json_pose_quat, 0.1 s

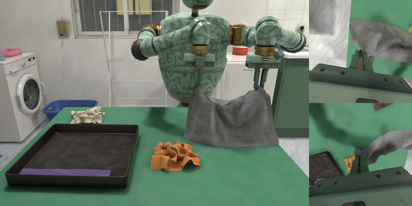R 540 -14 210, 9 -1 -100, -1 100 -1, 3. L 542 221 211, 0 0 -100, 1 -100 0, 12. Base. Camera 1457 -118 479, -93 -7 -36, -7 100 -1
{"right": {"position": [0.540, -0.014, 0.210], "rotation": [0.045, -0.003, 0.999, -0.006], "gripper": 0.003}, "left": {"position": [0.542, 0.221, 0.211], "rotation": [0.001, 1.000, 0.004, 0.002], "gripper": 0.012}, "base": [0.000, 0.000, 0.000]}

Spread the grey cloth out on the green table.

{"right": {"position": [0.534, -0.028, 0.240], "rotation": [0.032, -0.003, 0.999, -0.004], "gripper": 0.006}, "left": {"position": [0.536, 0.217, 0.240], "rotation": [0.001, 1.000, 0.004, -0.002], "gripper": 0.007}}
